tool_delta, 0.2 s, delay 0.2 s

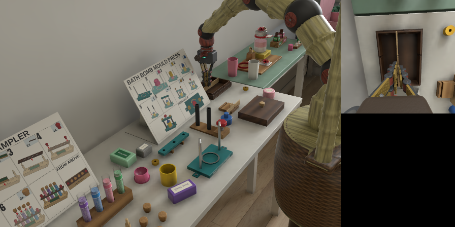R 138 769 1606, 0 100 0, 78 0 -62, 3. Base. Camera 820, -4 51 86, 100 8 0

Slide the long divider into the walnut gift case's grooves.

R500500508500500500497 B500500500
